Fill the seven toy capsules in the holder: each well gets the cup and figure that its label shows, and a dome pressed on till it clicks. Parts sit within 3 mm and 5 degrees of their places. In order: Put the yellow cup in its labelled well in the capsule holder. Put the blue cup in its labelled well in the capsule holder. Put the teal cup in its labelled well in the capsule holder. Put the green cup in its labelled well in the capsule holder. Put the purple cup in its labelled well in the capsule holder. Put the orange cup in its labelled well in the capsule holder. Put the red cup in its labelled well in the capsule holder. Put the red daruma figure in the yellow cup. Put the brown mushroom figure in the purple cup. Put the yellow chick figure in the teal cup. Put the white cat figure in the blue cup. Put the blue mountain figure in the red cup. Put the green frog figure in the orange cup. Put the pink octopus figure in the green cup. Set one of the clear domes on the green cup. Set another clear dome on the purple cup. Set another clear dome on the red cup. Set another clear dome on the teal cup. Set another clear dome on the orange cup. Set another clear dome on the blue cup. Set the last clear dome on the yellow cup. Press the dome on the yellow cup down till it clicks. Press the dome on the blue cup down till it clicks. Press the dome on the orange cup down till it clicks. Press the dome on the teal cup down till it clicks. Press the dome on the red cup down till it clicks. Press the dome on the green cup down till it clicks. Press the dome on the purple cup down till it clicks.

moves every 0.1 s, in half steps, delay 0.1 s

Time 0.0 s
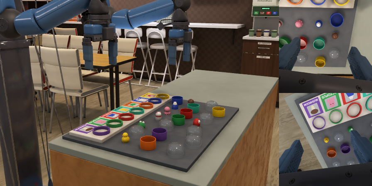C516 R467550497500600500564500577094e392517511 L538559563500600500564500577094e463515588

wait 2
B501499501
B501498501
B502497502
B502497503
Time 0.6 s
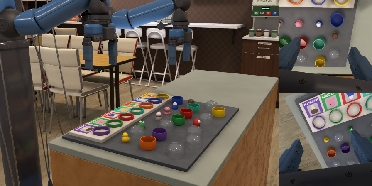C516 R467550497500600500564500577094e392517511 L538559563500600500564500577094e463515588

B503496503
B504495503
B505495504
B505494505
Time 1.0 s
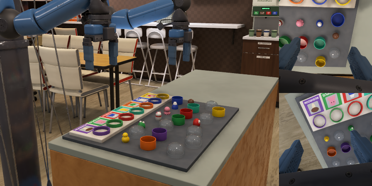C516 R467550495500600500563500578094e392517508 L537559562500600500563500578094e463515586

B504493505
B505493506
B506493506
B506492506
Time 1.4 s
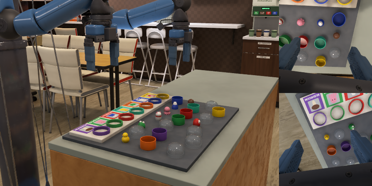C516 R469550493500600500562500579094e393517505 L537559561500600500562500579094e462515584

B506492506
B506492506
B506492506
B506492507
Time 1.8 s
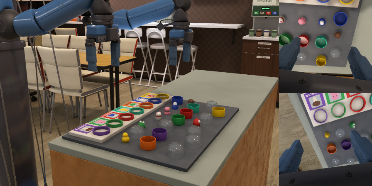C516 R470550490500600500560500580094e395517501 L538559559500600500560500580094e462515581

B506492507
B506492506
B506492506
B506492506
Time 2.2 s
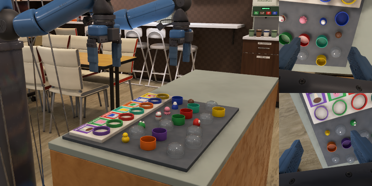C516 R471550488500600500559500581094e396517497 L537559558500600500559500581094e462515578

B506492506
B505493505
B505494505
B504495505
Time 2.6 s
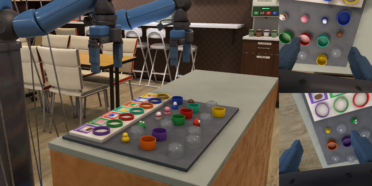C516 R472550485500600500557500582094e397517493 L538559556500600500557500582094e461515576

B504495504
B503495503
B503496503
B502497502
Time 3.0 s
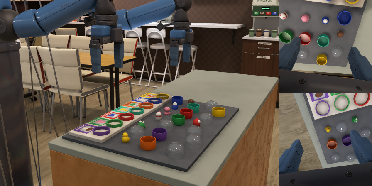C516 R473550484500600500556500583094e398517490 L538559556500600500556500583094e461515574

B502498501
hold
hold
hold
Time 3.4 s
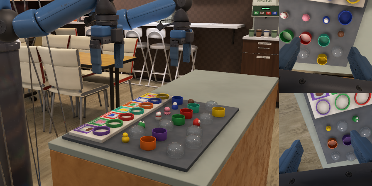C516 R474550483500600500556500583094e398517489 L538559555500600500556500583094e461515573

hold
hold
hold
hold
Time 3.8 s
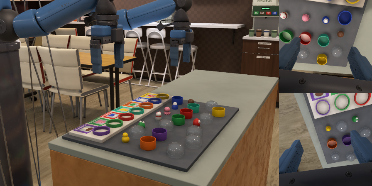C516 R474550483500600500556500583094e398517489 L538559555500600500556500583094e461515573

hold
hold
hold
hold
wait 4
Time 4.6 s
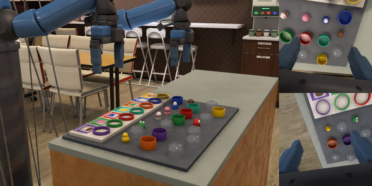C516 R474550483500600500556500583094e398517489 L538559555500600500556500583094e461515573

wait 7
R500508500e500508500 L500508500e500508500
R500522500e500522500 L500522500e500522500
R500536500e500536500 L500536500e500536500
R500546500e498542499 L500546500e498542499
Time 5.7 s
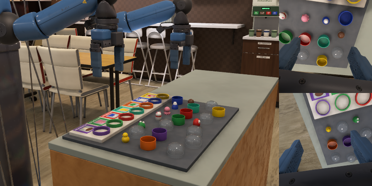C516 R474554483500600500556500583094e398519489 L538562555500600500556500583094e461517573

R500552500e496542501 L500552500e497542501
R500546500e497540501 L500546500e498540499
R500538500e500540500 L500538500e500540500
R500536500e500540500 L500536500e500540500
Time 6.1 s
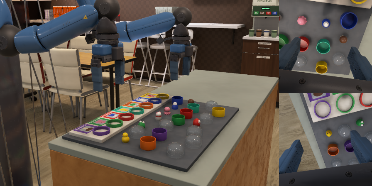C516 R474564483500600500556500583094e398528489 L538573555500600500556500583094e461526573

R498538499e500540500 L500538500e500540500
R498538499e500540500 L500538500e500540500
R500538500e500540500 L500538500e500540500
R500534500e502540501 L500534500e500540500
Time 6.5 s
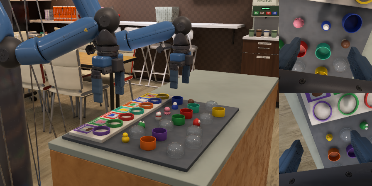C516 R474573483500600500556500583094e398537489 L538582555500600500556500583094e461535573

R499522502e504536499 L500522500e502536501
hold
hold
hold
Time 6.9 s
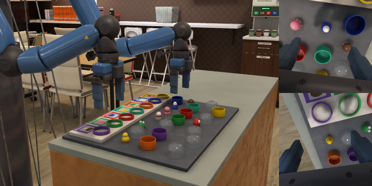C516 R474577483500600500556500583094e398544489 L538586555500600500556500583094e461542573

hold
hold
R498500476500506500500 L518500489499498497497
R494500449500514500500 L542500476496496494500
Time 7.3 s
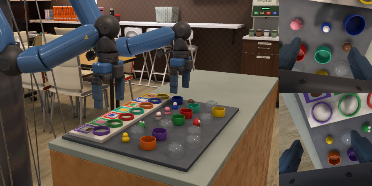C516 R474577483500600500556500583094e398544489 L538586555500600500556500583094e461542573

R489502427500520500500 L563500462494496492497
R483502412500522500500 L574504456493496489500
R479500406500524500500 L582506452492494487497
R473498406500526500500 L584508452492494487497
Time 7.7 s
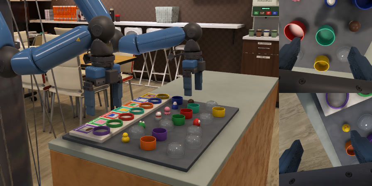C516 R471577465500600500568500573094e397544485 L553587547507600495553500585094e470537570

R468500409498526499500 L584512452494494487500
R463500409498526499500 L579520455494494487497
R458500412499526502500 L560530466493494489500
R455500415499526502500 L539536479496496492497
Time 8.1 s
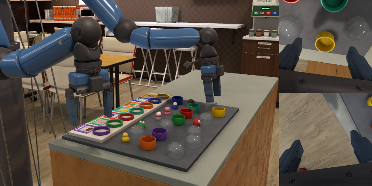C516 R463577445500600500582499558094e395544478 L570591537515598491549500587088e483527565

R452500418498526499500 L518524489
R451498426498524499500 L505506498499500497497
R458498443500518500500
R469498460500512500500 L499498502501500498497
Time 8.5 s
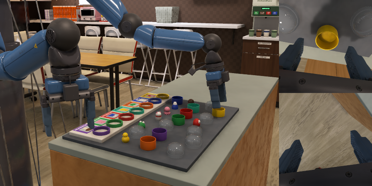C516 R453577428500600500591500541094e392544473 L574595535518598490548500588082e488522563

R484500480 L500500500500500500500
R498500495499502502500 L500502500500500500497
hold
L500500500500500500497
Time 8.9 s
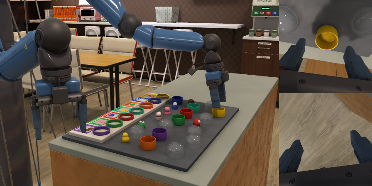C516 R450577424500600500593500538094e391544471 L574595535518598490548500588076e488522563

hold
L499498502500500500497
hold
L500498500500500500497
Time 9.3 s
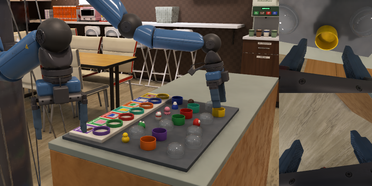C516 R450577424500600500593500538094e391544471 L574595535518598490548500588070e488522563

hold
L500500500500500500497
hold
L500500500500500500497
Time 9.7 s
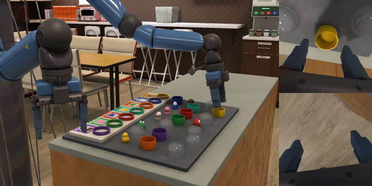C516 R450577424500600500593500538094e391544471 L574595535518598490548500588064e488522563

L500508500
L499520502498500499500
L499528502
L500530500500500500497
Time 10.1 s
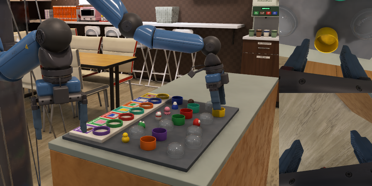C516 R450577424500600500593500538094e391544471 L574598535518598490548500588061e488522563

L500522500500500500497
L498512499500500500497
hold
L500498500500500500497
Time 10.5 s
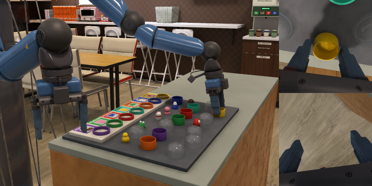C516 R450577424500600500593500538094e391544471 L574602535518598490548500588055e490520562

hold
L499500502500500500497
hold
L500500500500500500497
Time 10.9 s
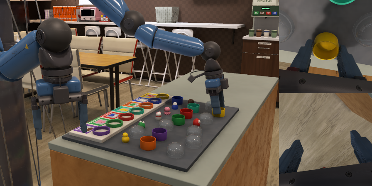C516 R450577424500600500593500538094e391544471 L574602535518598490548500588049e490519562

hold
L500498500500500500497
hold
L500500500500500500497
L498500499500500500497
L498498499501500498497
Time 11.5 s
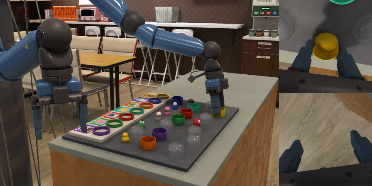C516 R450577424500600500593500538094e391544471 L574602535518598490548500588047e491519562

L500500500500500500497
L500500500500500500497
hold
L499500502500500500497
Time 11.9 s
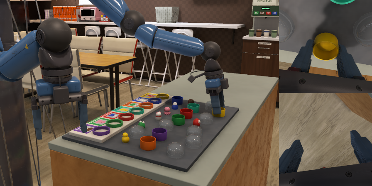C516 R450577424500600500593500538094e391544471 L574602535518598490548500588047e490519562

hold
L497484503500500500497
L491464508500500500497
L477454524500502500497
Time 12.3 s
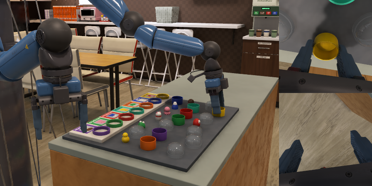C516 R450577424500600500593500538094e391544471 L574601535518598490548500588047e489521563

L459454541500502500497
L443460555500502500497
L436472565500504500497
L432484570500504500497
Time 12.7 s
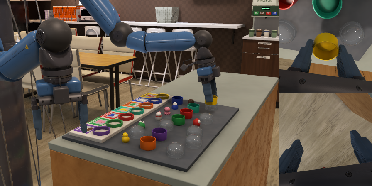C516 R450577424500600500593500538094e391544471 L566591543519598490549500587047e477533569

L429494571499504502500
L429498571499504502497
L429500571500504500497
L429502571500504500497
